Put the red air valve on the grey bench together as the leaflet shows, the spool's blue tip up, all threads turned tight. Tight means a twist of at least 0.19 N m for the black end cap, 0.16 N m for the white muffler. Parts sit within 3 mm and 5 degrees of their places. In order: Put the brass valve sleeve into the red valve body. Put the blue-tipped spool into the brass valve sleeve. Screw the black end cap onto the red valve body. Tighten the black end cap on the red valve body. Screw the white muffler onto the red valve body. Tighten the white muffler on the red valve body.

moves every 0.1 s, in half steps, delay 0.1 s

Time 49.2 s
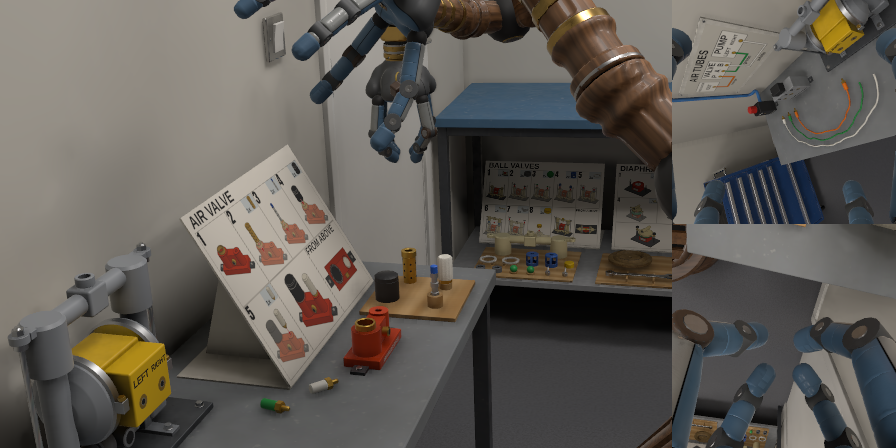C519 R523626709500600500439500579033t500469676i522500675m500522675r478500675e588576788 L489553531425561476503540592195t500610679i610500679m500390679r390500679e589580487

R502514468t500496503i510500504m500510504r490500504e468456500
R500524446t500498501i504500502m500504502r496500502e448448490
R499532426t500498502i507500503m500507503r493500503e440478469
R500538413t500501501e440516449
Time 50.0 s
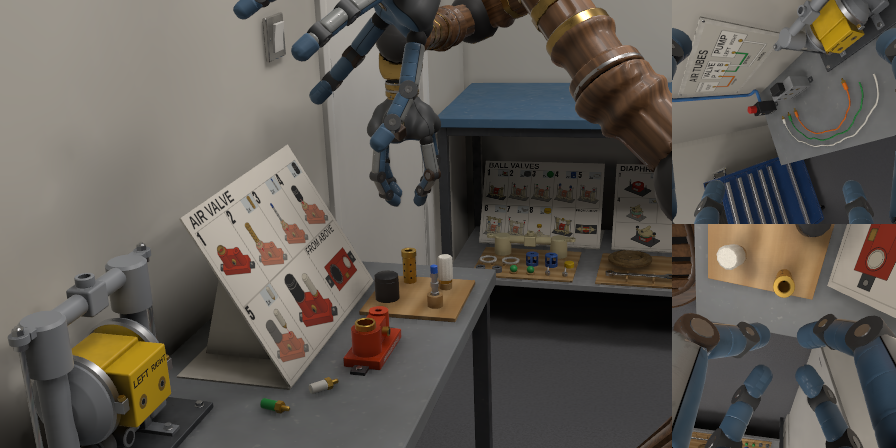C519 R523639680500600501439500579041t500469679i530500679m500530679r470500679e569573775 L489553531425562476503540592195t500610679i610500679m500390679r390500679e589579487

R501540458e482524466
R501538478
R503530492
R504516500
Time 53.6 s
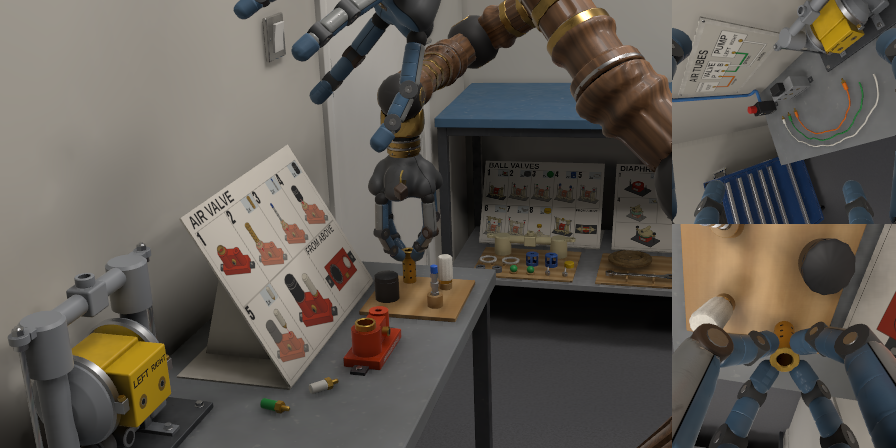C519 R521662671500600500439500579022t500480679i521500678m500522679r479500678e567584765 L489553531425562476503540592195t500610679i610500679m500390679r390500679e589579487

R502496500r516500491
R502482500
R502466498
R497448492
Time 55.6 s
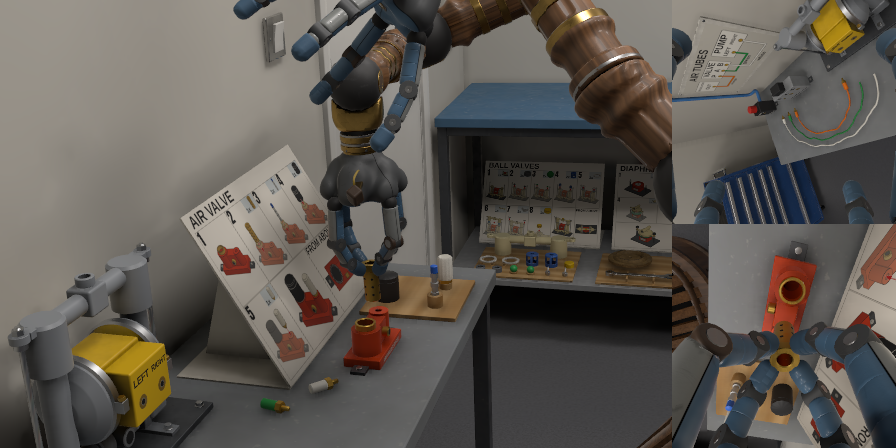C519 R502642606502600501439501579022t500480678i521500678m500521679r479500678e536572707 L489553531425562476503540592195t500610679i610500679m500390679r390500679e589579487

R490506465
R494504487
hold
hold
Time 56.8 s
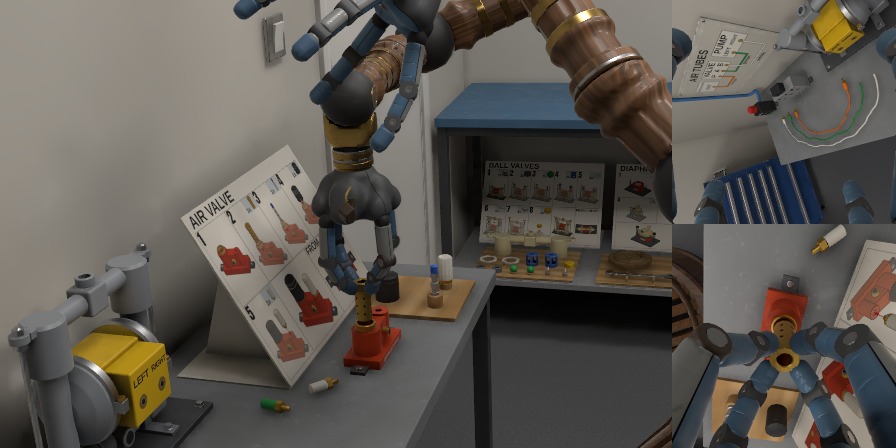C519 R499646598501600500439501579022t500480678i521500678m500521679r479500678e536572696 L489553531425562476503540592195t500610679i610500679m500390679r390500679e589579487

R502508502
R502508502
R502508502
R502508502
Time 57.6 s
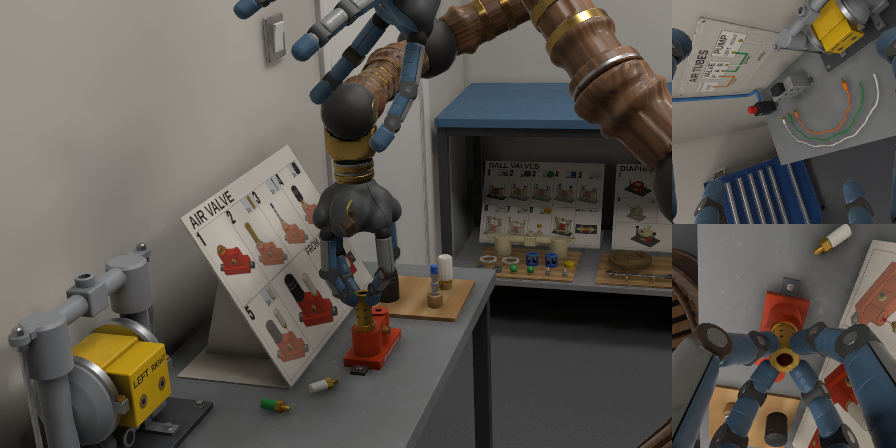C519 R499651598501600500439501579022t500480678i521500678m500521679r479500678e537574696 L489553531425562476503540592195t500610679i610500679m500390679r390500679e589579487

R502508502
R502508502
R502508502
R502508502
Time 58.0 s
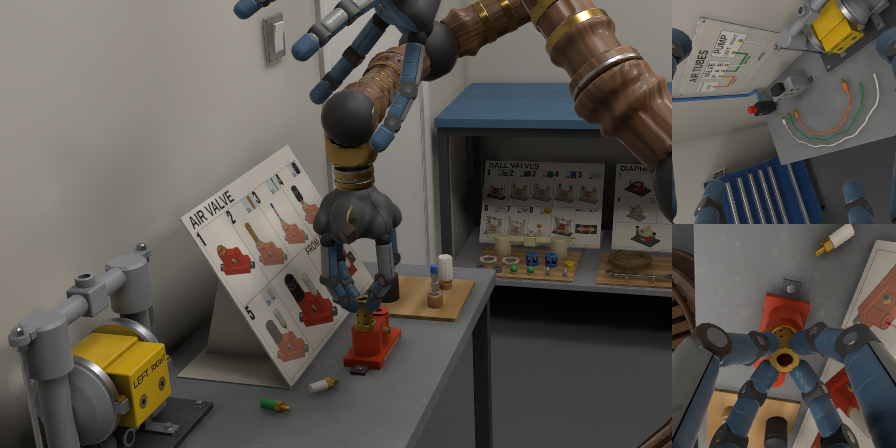C519 R499653598501600500439501579022t500480678i521500678m500521679r479500678e537576695 L489553531425562476503540592195t500610679i610500679m500390679r390500679e589579487

R502508502e499498494
R502508502
R502506502
R502508502
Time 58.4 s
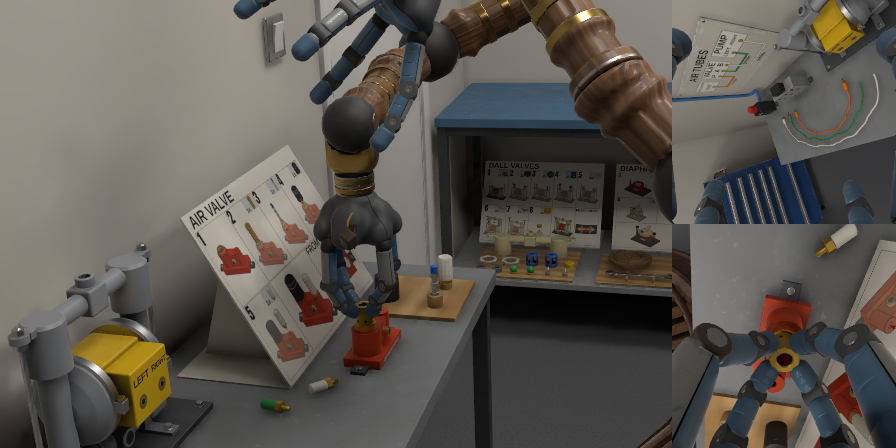C519 R499656598501600500439501579022t500480678i521500678m500521679r479500678e537576695 L489553531425562476503540592195t500610679i610500679m500390679r390500679e589579487

R502508502
R502508502
R502508502i484500491m500481489r516501491
R502508502
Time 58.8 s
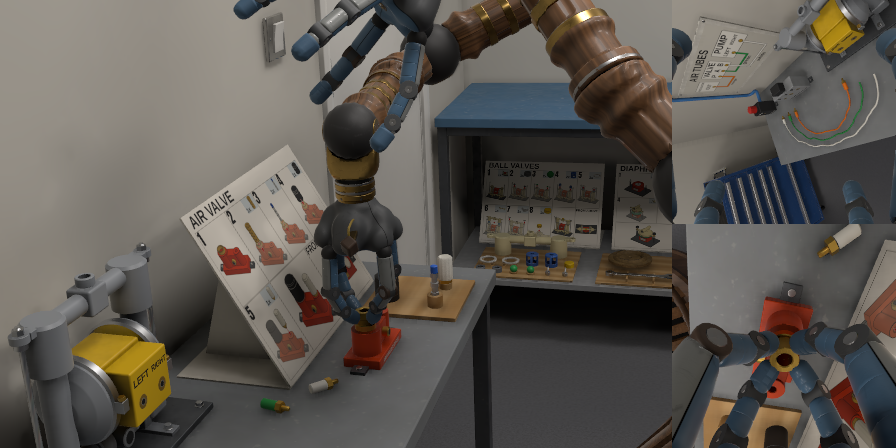C519 R499658598501600500439501579022t500480678i521500678m500521679r479500678e538577695 L489553531425562476503540592195t500610679i610500679m500390679r390500679e589579487

R502508502
R502506502
R502502502
hold
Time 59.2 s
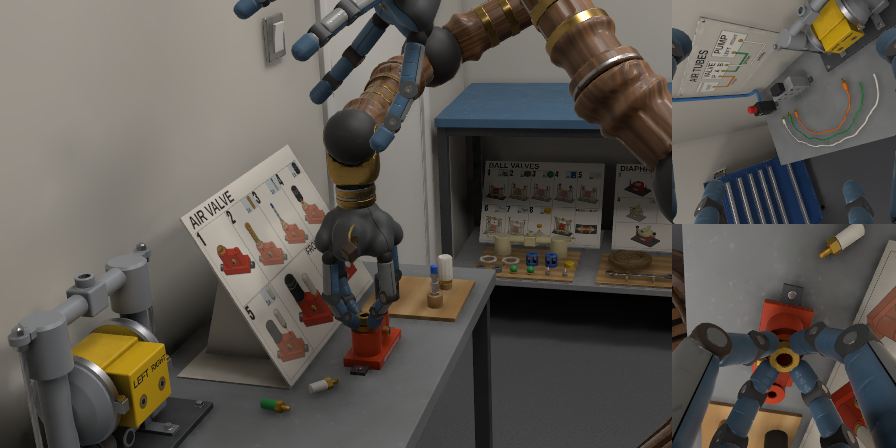C519 R499660598501600500439501579022t500480678i521500678m500521678r479500678e538578695 L489553531425562476503540592195t500610679i610500679m500390679r390500679e589579487

hold
Rt500506497i492500496m500491495r508500496
R502496502t500501500i499500500m500500501r501500500
R502482504t500499500i501500500m500501500r499500500
R507466509t500498500i501500500m500501500r499500500
R514456518t500498499i502500499m500501499r498500499e492482521
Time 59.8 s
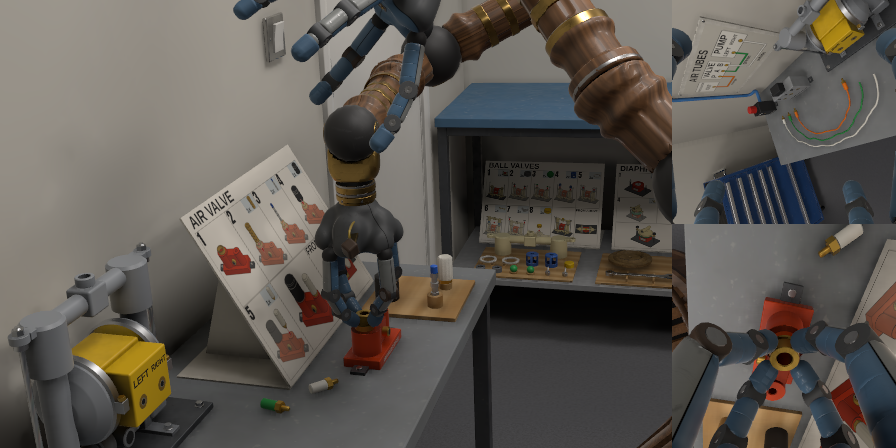C519 R499658598501600500439501579026t500478679i523500679m500523679r478500679e538578695 L489554531425562476503540592195t500610679i610500679m500390679r390500679e589579487

R522458532t500498499i502500499m500503499r497500499e494484533
R532468547t500497500i503500500m500503500r497500500e500496548
R543480559e507508562
R553490574r498500501e515516575
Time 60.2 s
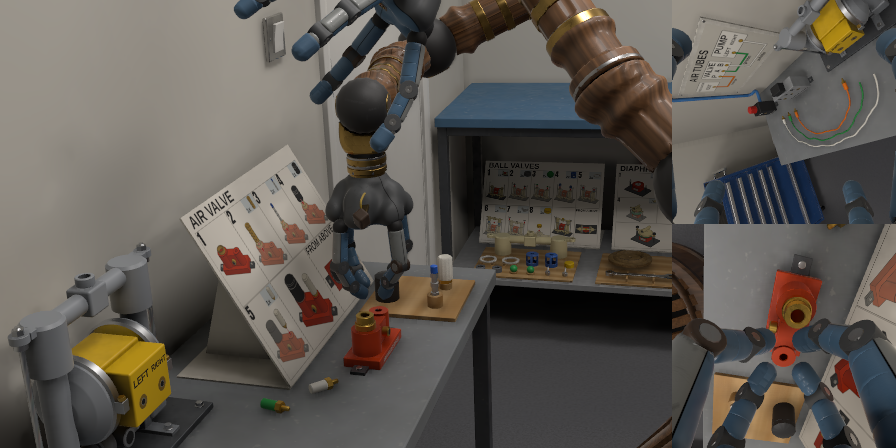C519 R505650606500600499439500579030t500475678i525500678m500525678r475500678e537576704 L489553531425561476503540592195t500610679i610500679m500390679r390500679e589579487

R562498585t500499500e522520586
R567500593i501500501e529522591
R568500597e533518593
R565502593e536514588
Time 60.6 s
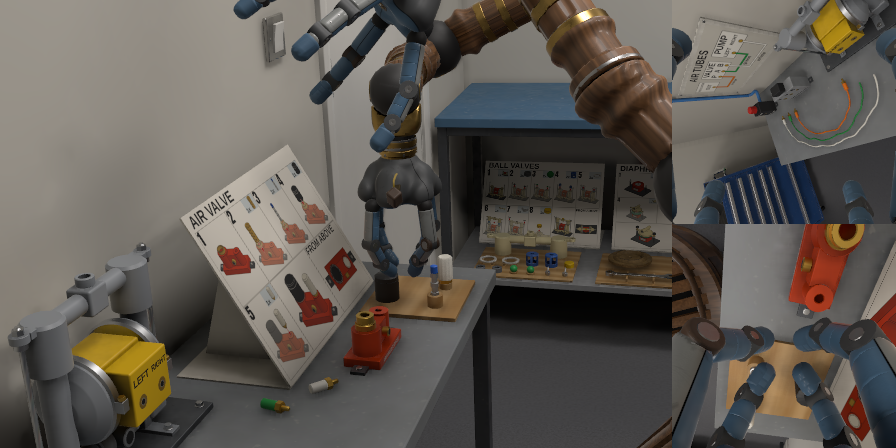C519 R518649625499600499439500579032t500474679i526500679m500525678r474500679e542580724 L489553531425561476503540592195t500610679i610500679m500390679r390500679e589579487

R560504584e537512576
R545508561
R528512537
R512510519
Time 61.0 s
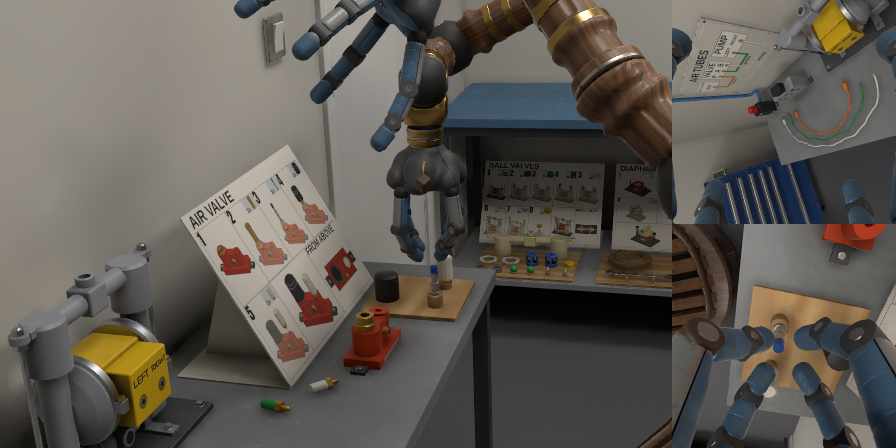C519 R529650641500600499439501579032t500474679i526500679m500525678r474500679e551583742 L490553531425561476503540592195t500610679i610500679m500390679r390500679e589579487

R505504505
hold
R502498502
R502500504
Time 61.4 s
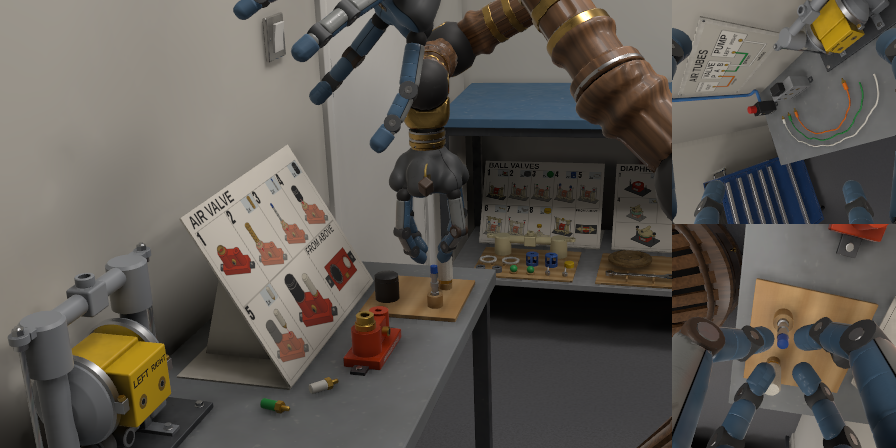C519 R530651642501600500439501579032t500474679i526500679m500525678r474500679e552584744 L489553531425562476503540592195t500610679i610500679m500390679r390500679e589579487

R504512502
R504524502
R504530502500500502500
R502530502e502506498
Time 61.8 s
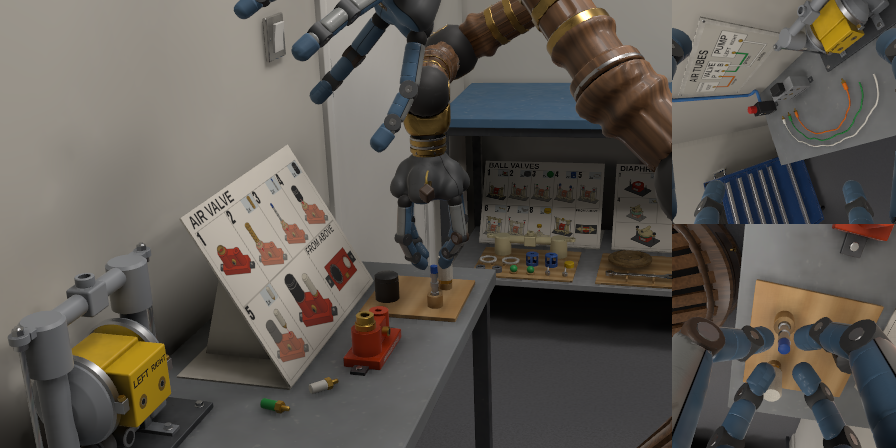C519 R530655642500600500439500579032t500474679i526500679m500525678r474500679e553585744 L489553531425562476503540592195t500610679i610500679m500390679r390500679e589579487

R502518502e500502498
hold
hold
Rt500502500i497500499m500498500r502500500
Rt500504500i494500499m500496500r504500500
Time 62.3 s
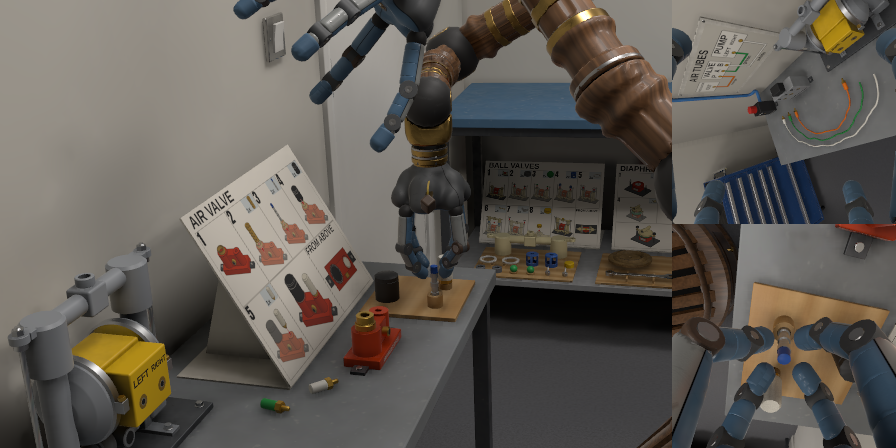C519 R530658642500600500439500579032t500474679i526500679m500525678r474500679e553586744 L489553531425562476503540592195t500610679i610500679m500390679r390500679e589579487

Rt500504500i495500500r505500500
Rt500504500i496500500m500496500r505500500
Rt500504500i496500500m500496500r505500500
Rt500504500i495500500m500496500r505500500
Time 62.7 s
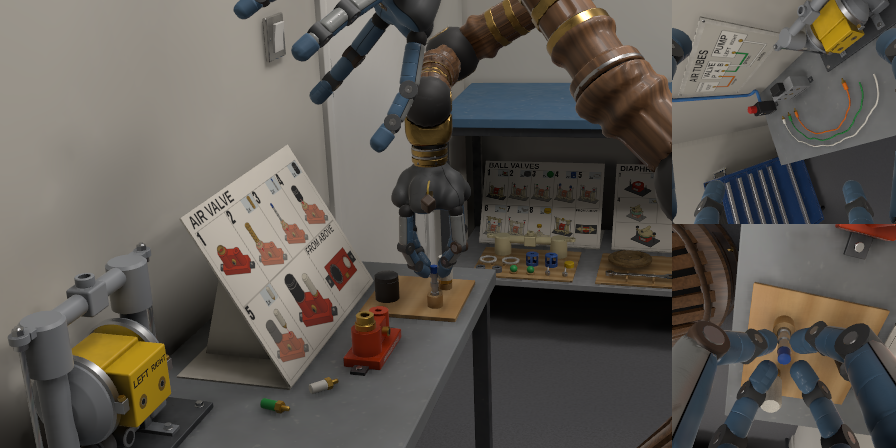C519 R530658642500600500439500579024t500478679i521500679m500522678r478500679e553586744 L489553531425562476503540592195t500610679i610500679m500390679r390500679e589579487

Rt500504500i495500500m500496500r505500500
Rt500505500i495500500m500496500r505500500
Rt500505500i495500500m500496500r505500500
Rt500505500i495500500m500495500r506500500
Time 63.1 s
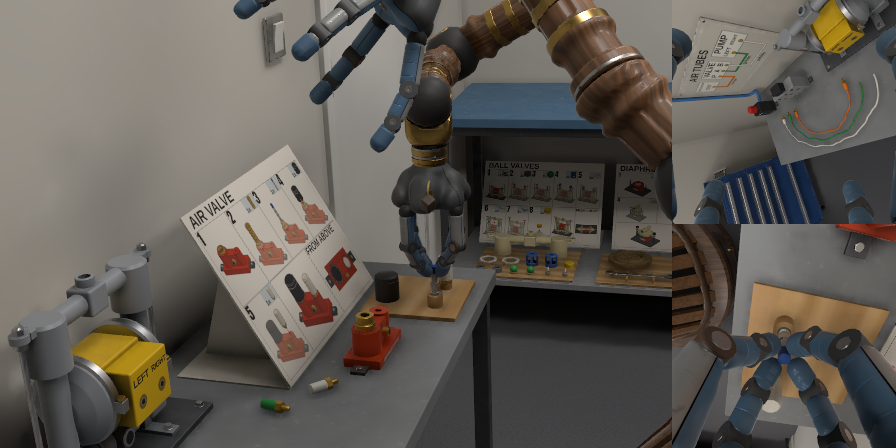C519 R530658642500600500439500579014t500483679i516500679m500517679r484500679e553586744 L489553531425562476503540592195t500610679i610500679m500390679r390500679e589579487

Rt500505500i499500499m500495500r501500499
Rt500502499i496500498m500498499r504500498
Rt500505496i490500494m500492495r510500494
Rt500508494i485500492m500487491r515500492
R502496502t500510494i484500491m500485491r516500491
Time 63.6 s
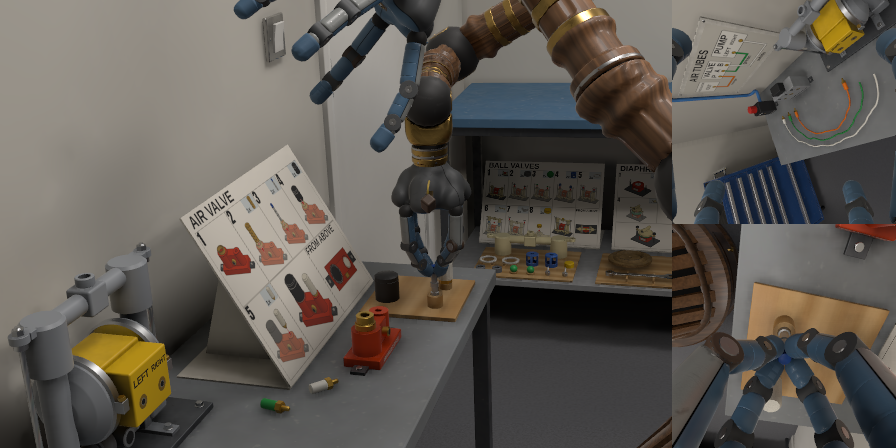C519 R530658642500600500439500579009t500487679i514500679m500515679r486500679e553586744 L489553531425562476503540592195t500610679i610500679m500390679r390500679e589579487

R502482502
R500466500
R496450496
R493440491e476472487
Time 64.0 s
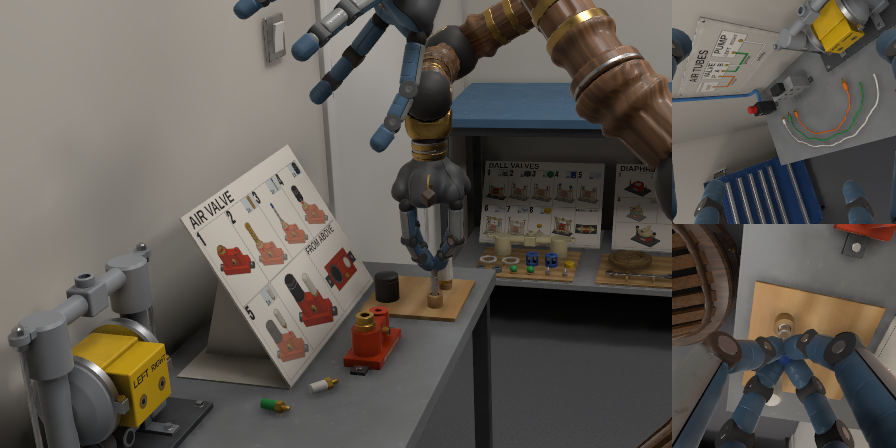C519 R530655642500600500439500579007t500487678i513500679m500514678r487500679e553585744 L489553531425562476503540592195t500610679i610500679m500390679r390500679e589579487

R490442481e471468479
R485448474
R478456468
R476466465
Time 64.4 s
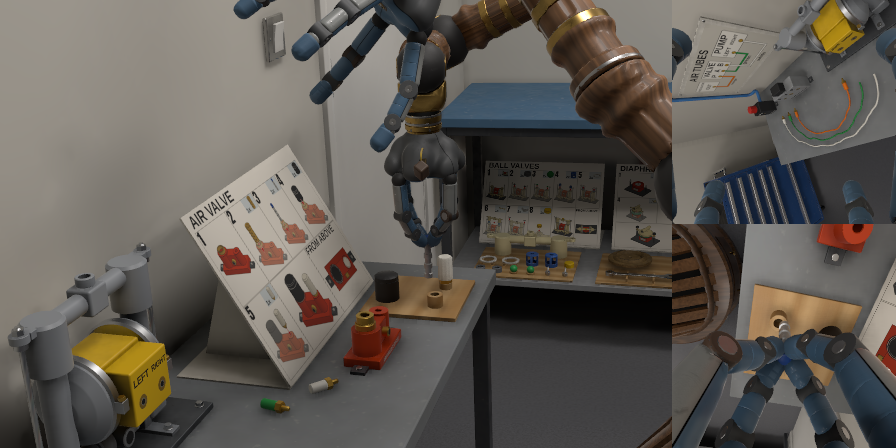C519 R527642638500600500439500579007t500487678i513500679m500514678r487500679e547579740 L489553531425561476503540592195t500610679i610500679m500390679r390500679e589579487

R471474459
R466480452e474482447
R459488442e471476437
R454494433
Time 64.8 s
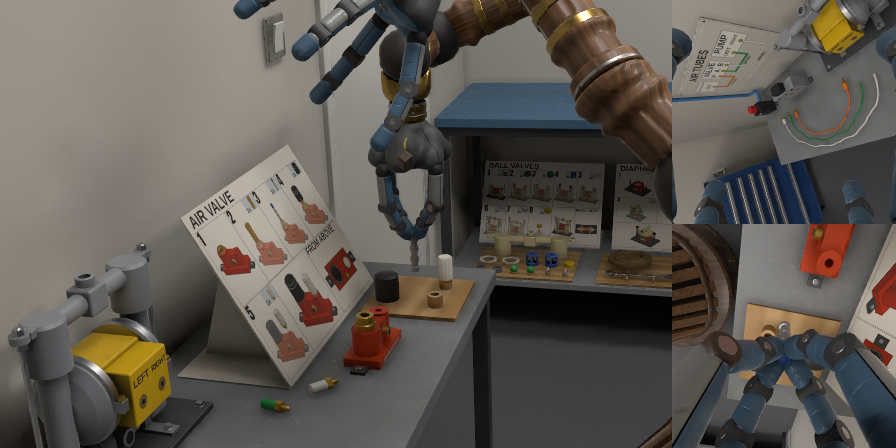C519 R520636628500600500439500579007t500487678i513500679m500514678r487500679e542575729 L489553531425562476503540592195t500610679i610500679m500390679r390500679e589579487

R447496424
R442500418e477482408
R444502420e481478410
R449502427e488482417
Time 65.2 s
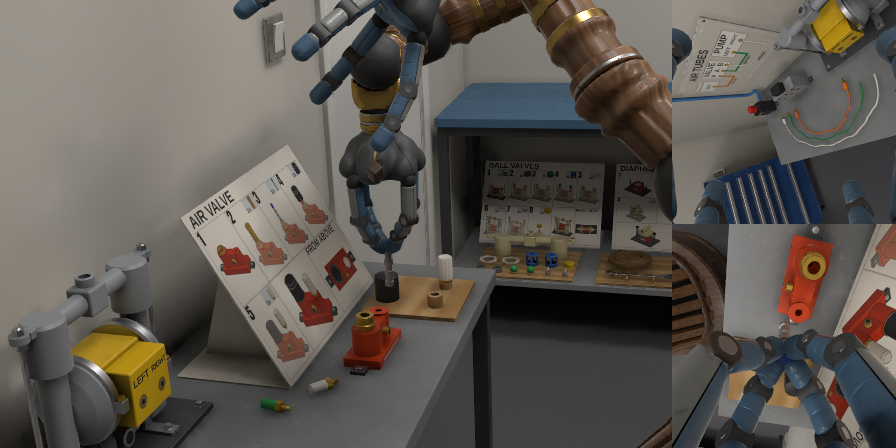C519 R508636611501600501439500579007t500487678i513500679m500514678r487500679e536571711 L489553531425562476503540592195t500610679i610500679m500390679r390500679e589579487

R464504448e495490438
R478510470e500498462
R491506489
hold
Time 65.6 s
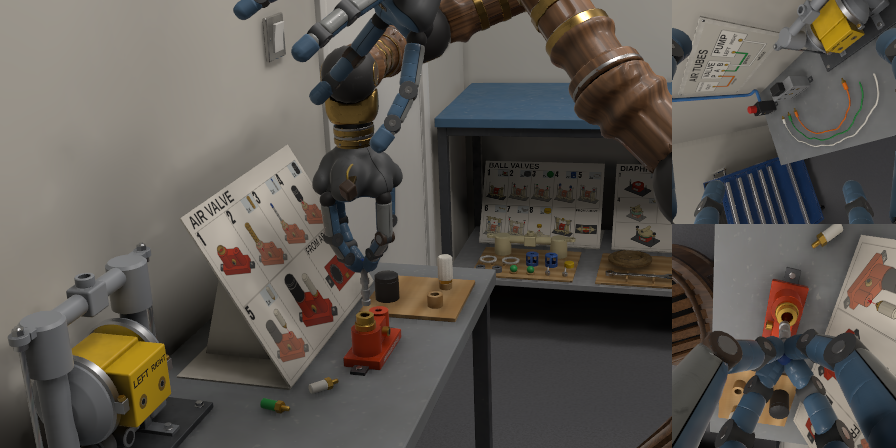C519 R500638599501600501439500579007t500487678i513500679m500514678r487500679e534568697 L489553531425562476503540592195t500610679i610500679m500390679r390500679e589579487

hold
hold
hold
R502502502
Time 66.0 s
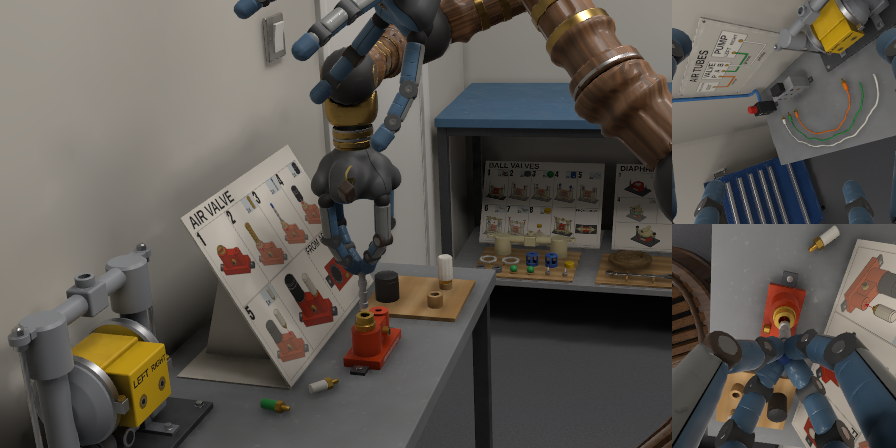C519 R499638598500600500439500579007t500487678i513500679m500514678r487500679e534568697 L489553531425561476503540592195t500610679i610500679m500390679r390500679e589579487

R502504502
R502506502
R502508502
R502510502
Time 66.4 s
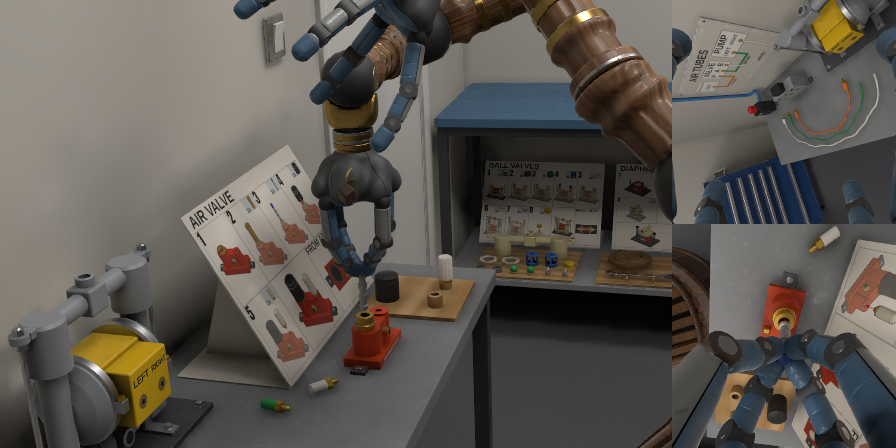C519 R499639598500600500439500579007t500487678i513500679m500514678r487500679e535569697 L489553531425562476503540592195t500610679i610500679m500390679r390500679e589579487

R502510502
R502508502
R502508502
R504508502
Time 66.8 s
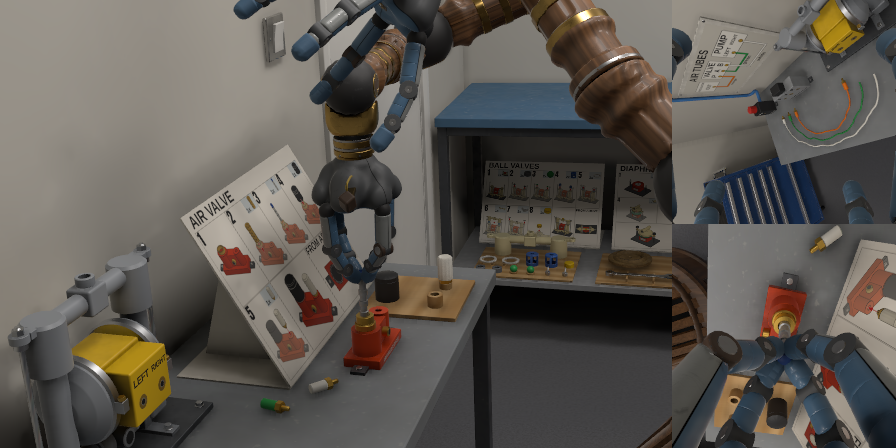C519 R499642598500600500439500579007t500487678i513500679m500514678r487500679e535570697 L489553531425562476503540592195t500610679i610500679m500390679r390500679e589579487

R504508502
R502510502
R502510502
R502508502
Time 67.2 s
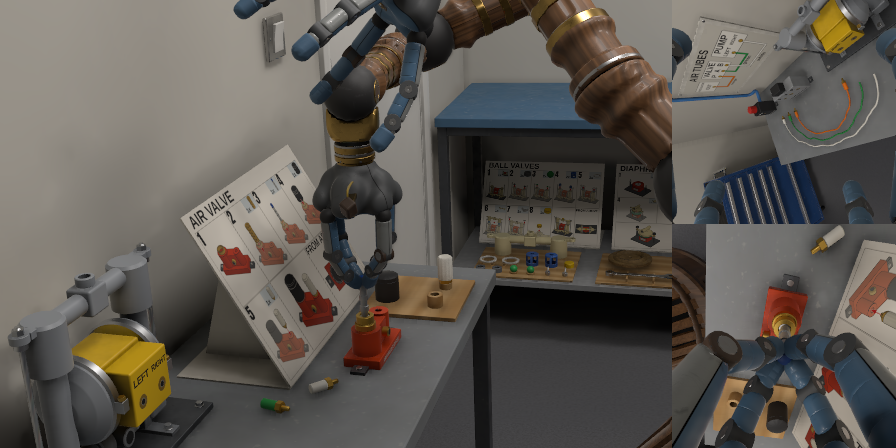C519 R499644598500600500439500579007t500487678i513500679m500514678r487500679e536571696 L489553531425562476503540592195t500610679i610500679m500390679r390500679e589579487

R502508504
R502510504
R502510502
R502508502
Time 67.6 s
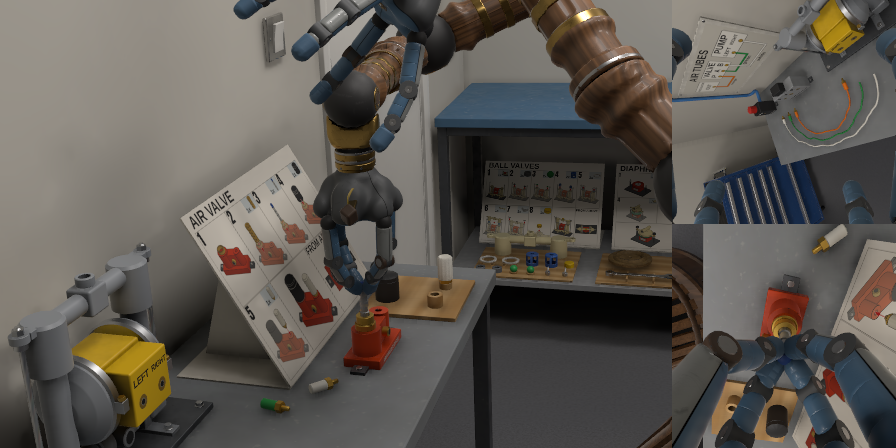C519 R499647598500600500439500579007t500487678i513500679m500514678r487500679e536573696 L489553531425562476503540592195t500610679i610500679m500390679r390500679e589579487

R502508502
R502508502e499498494
R502508502
R500508502
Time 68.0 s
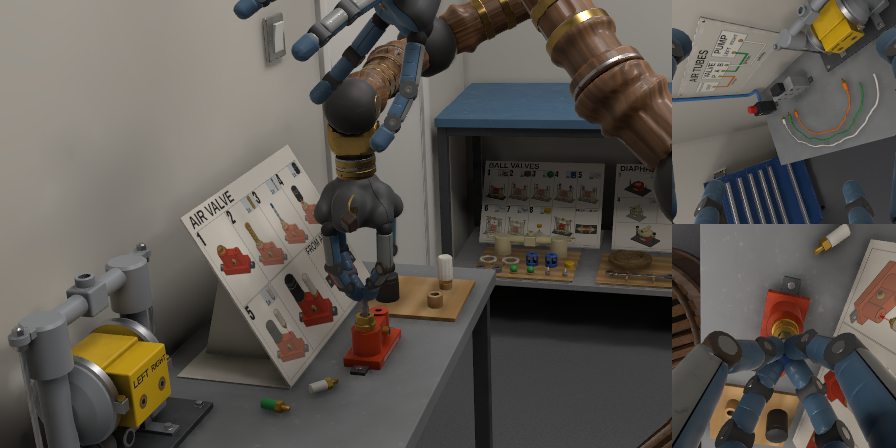C519 R500649598500600500439500579007t500487678i513500679m500514678r487500679e536573696 L489553531425562476503540592195t500610679i610500679m500390679r390500679e589579487

R502510502
R502508502
R502508502
R502510502
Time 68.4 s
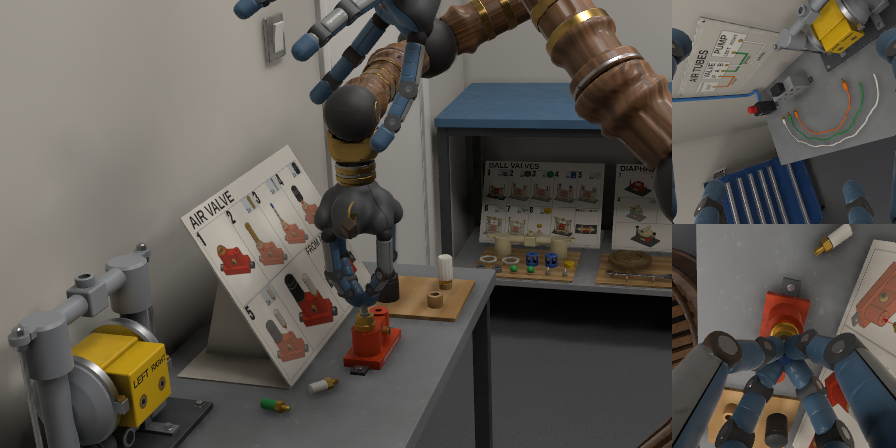C519 R499651598500600500439500579007t500487678i513500679m500514678r487500679e537574696 L489553531425562476503540592195t500610679i610500679m500390679r390500679e589579487

R504510502
R504508502
R502508502
R502510502
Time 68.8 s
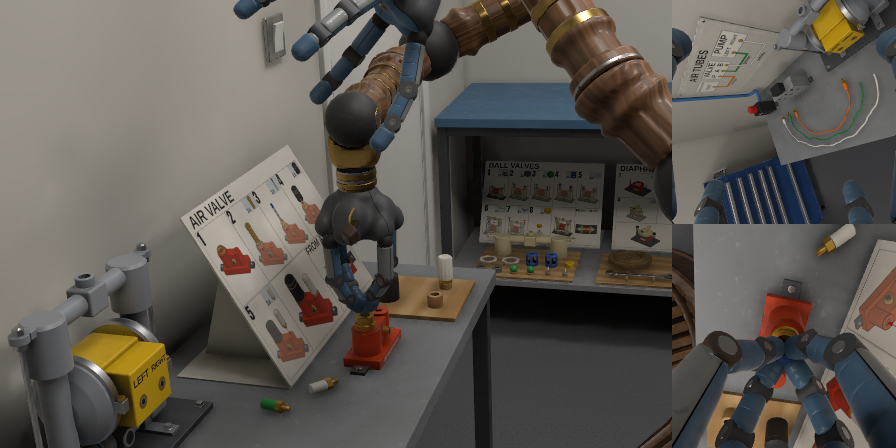C519 R500654598500600500439500579007t500487678i513500679m500514678r487500679e537576696 L489553531425562476503540592195t500610679i610500679m500390679r390500679e589579487

R502508502
R502504502
hold
hold
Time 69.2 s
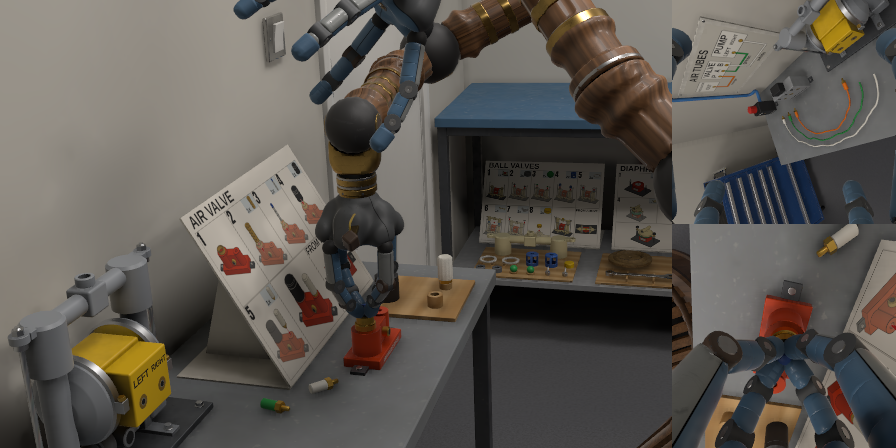C519 R500656598500600500439500579007t500487678i513500679m500514678r487500679e538577695 L489553531425561476503540592195t500610679i610500679m500390679r390500679e589579487

R502498502t500505498i493500496m500493496r508499496
R502494502t500501500i499500500m500499500r501500500
R503484508t500499500i501500500m500501500r499500500
R504476518500496500500t500498500i501500500m500502500r498500500
R509472539500472500500t500498499i502500499m500502499r498500499e492482537
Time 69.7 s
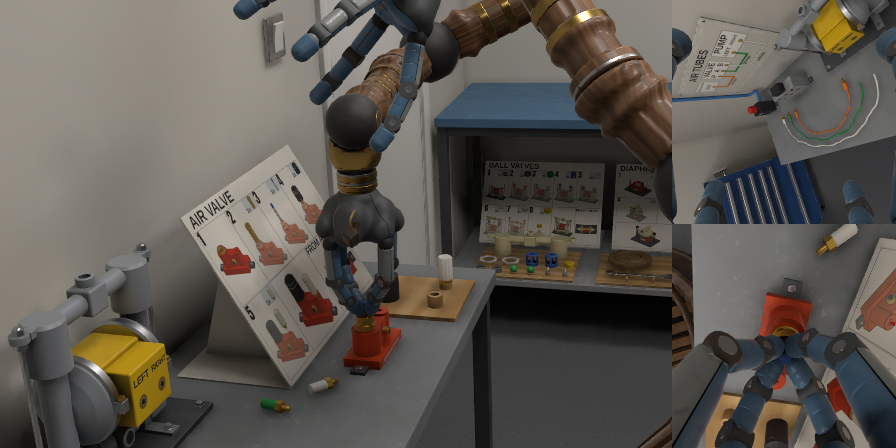C519 R500654599500600500439500579010t500485679i515500680m500515679r486500680e538576696 L489553531425562476503540592195t500610679i610500679m500390679r390500679e589579487

R513474559500446500500t500498499i501500499m500503500r497500500e491476557
R516482571500424498500t500492499i504500497m500509500r491500500e496480567
R514490573500408498500t500487500i512500499m500514500r486500500e497480565
R514494567502404498500t500483500i517500500m500518500r482500500e499476559
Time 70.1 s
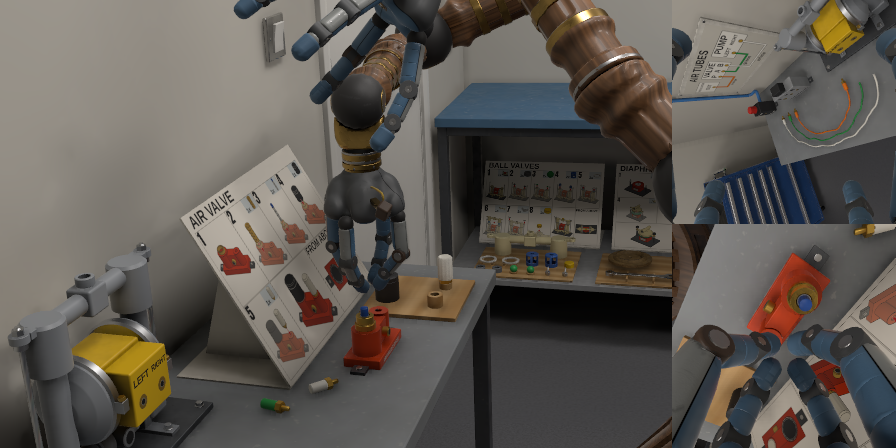C519 R502649612499600499410500544021t500479678i520500678m500520678r481500679e536572709 L489553531425561476503540592195t500610679i610500679m500390679r390500679e589579487

R513496561502404500500t500485501i516500501m500516501r483500501e500476550
R512498555502406500500m500510501r489500501e502476548
R512498555500406498500r494500500e501474546
R512498555502406498500e503474546
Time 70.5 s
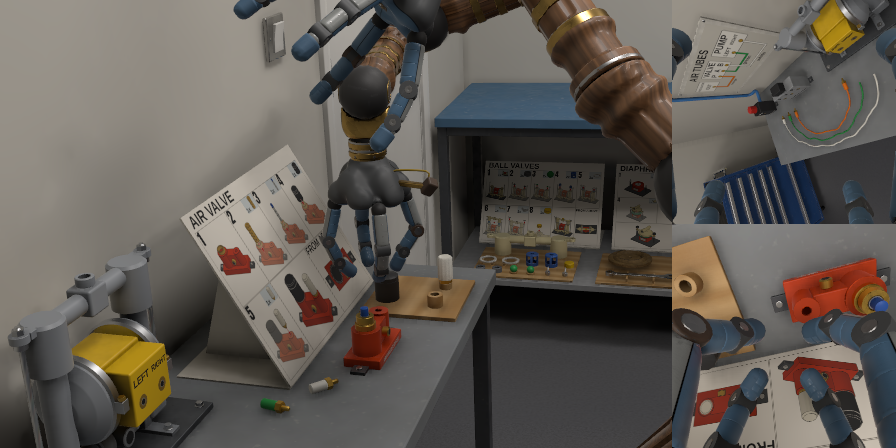C519 R504649624499600500404499472055t500463679i537500679m500537679r463500679e536567722 L489553531425561476503540592195t500610679i610500679m500390679r390500679e589579487

R512498555502408498500e505474544
R515500557500408498500e507476545
R511500559500406500500e508472547
R513504561500406500500e509474545
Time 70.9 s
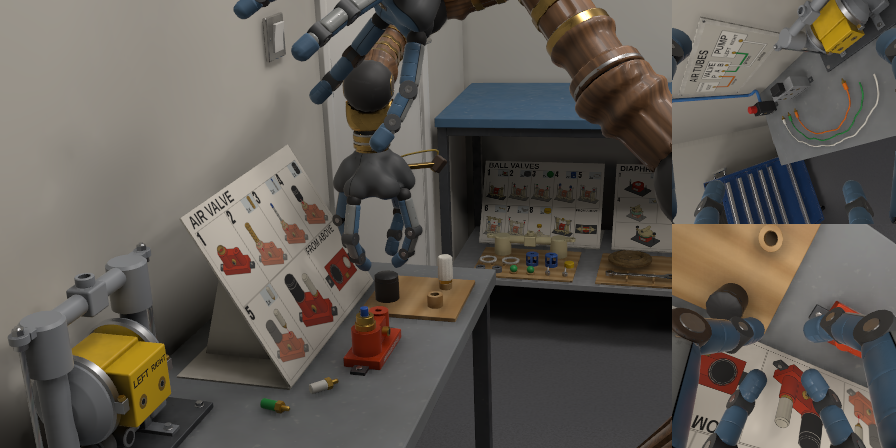C519 R507649637500600499447499415056t500462679i538500679m500538679r462500679e538561734 L489553531425561476503540592195t500610679i610500679m500390679r390500679e589579487

R513508563502408500500e514476549
R513518561502420500500e515484543
R512526551500436498500e514492535
R510532533500456498500
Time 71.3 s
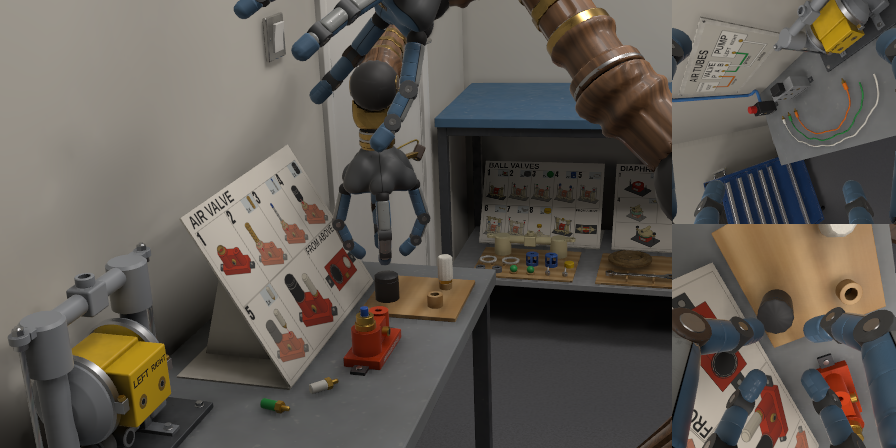C519 R509652650499600500510500400056t500462679i538500679m500538679r462500679e541556745 L489553531425561476503540592195t500610679i610500679m500390679r390500679e589579487

R504532518500478500500
R503522510
R502508504
R502500502
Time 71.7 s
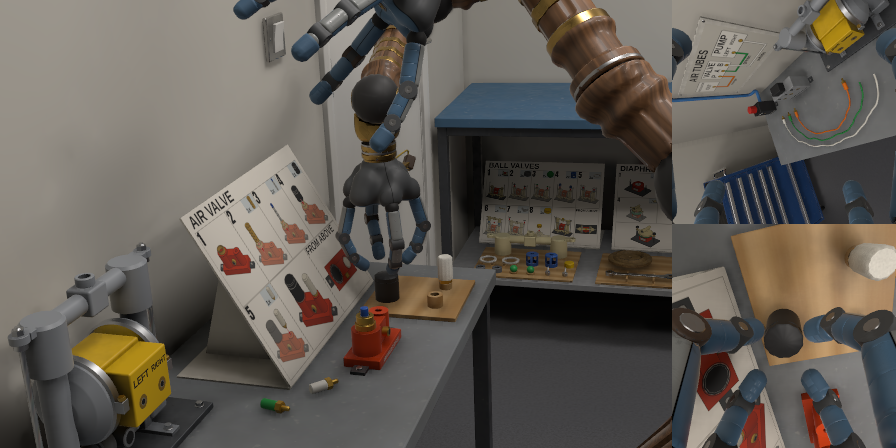C519 R510658653500600500525500403056t500462679i538500679m500538679r462500679e543557748 L489553531425562476503540592195t500610679i610500679m500390679r390500679e589579487

hold
hold
R502504502
R502512502
R502522502
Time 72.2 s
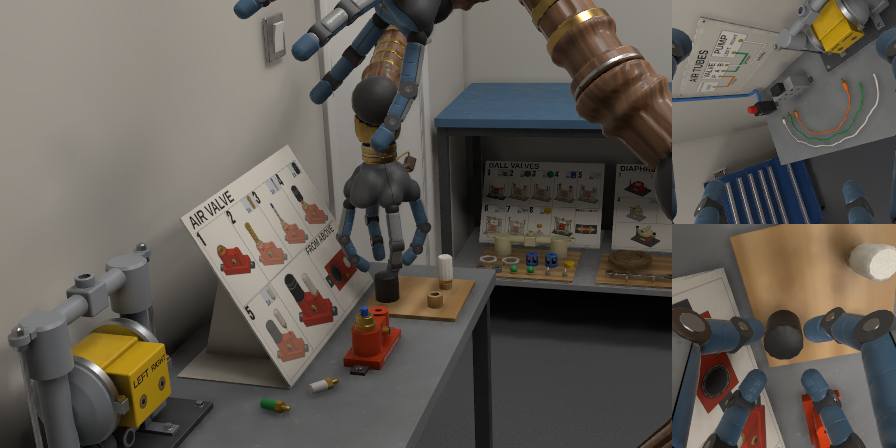C519 R510659653500600500524500403056t500462679i538500679m500538679r462500679e543558748 L489553531425561476503540592195t500610679i610500679m500390679r390500679e589579487

R502532502
R502534502
R502526504
R502514504
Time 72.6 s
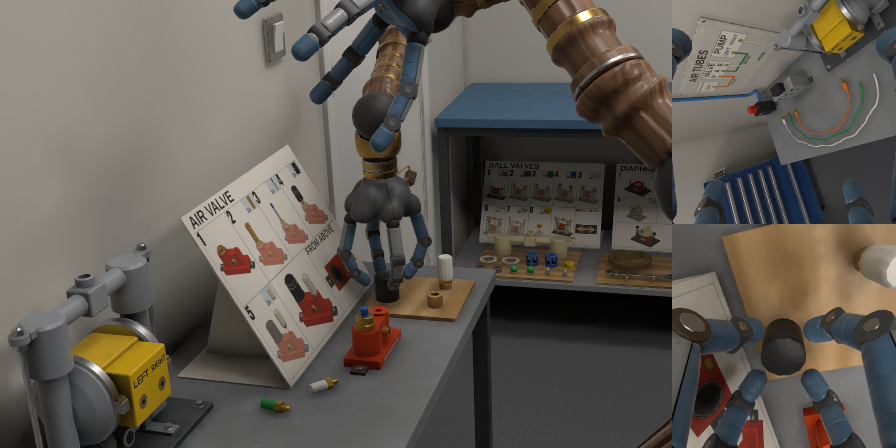C519 R510666653500600500524500403056t500462679i538500679m500538679r462500679e543562747 L489553531425562476503540592195t500610679i610500679m500390679r390500679e589579487

R502504502
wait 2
Rt500502500i499500500m500499500
Rt500506500i494500500m500495500r505500500
hold
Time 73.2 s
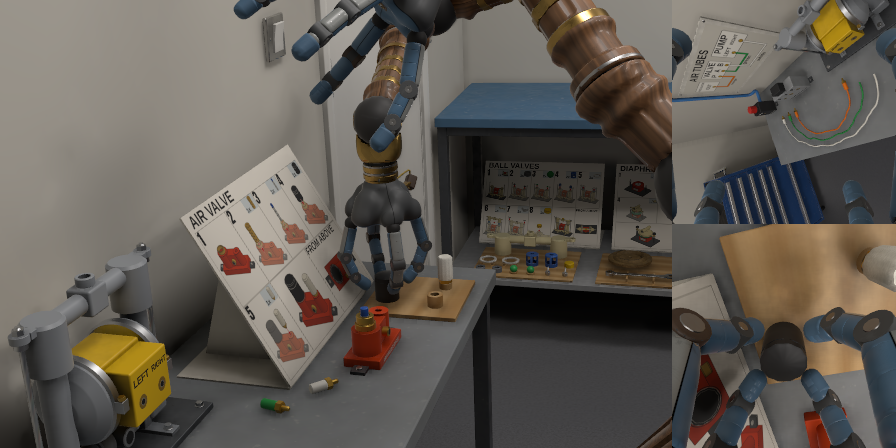C519 R510667653500600500524500403056t500462679i538500679m500538679r462500679e544563747 L489553531425561476503540592195t500610679i610500679m500390679r390500679e589579487

Rt500506500i494500500m500495500r505500500
Rt500506500i494500500m500495500r505500500
Rt500506500i494500500m500495500r505500500
Rt500506500i494500500m500494500r505500500
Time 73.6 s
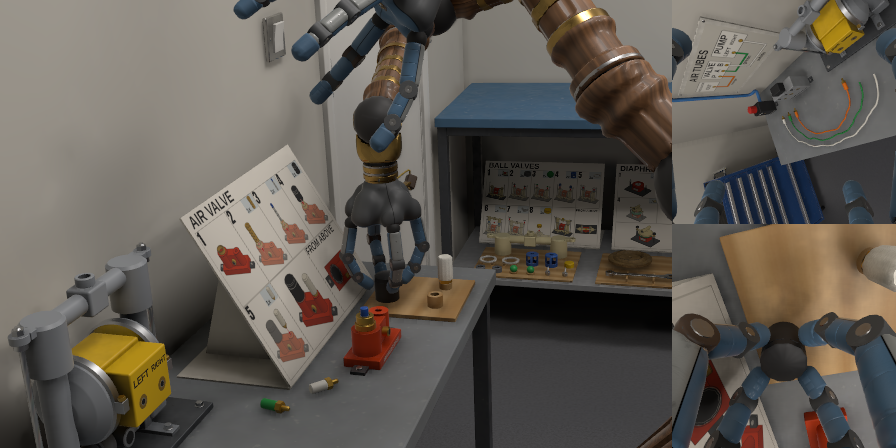C519 R510667654500600500524500403043t500470679i531500679m500532679r467500679e544563747 L489553531425562476503540592195t500610679i610500679m500390679r390500679e589579487

Rt500501499i498500499m500499499r505500499
Rt500505497i494500497m500494497r505500498
Rt500511495i485500493m500486493r513500494
Rt500515493i479500489m500479490r519500490
R502488502t500512495i483500492m500483493r515500493
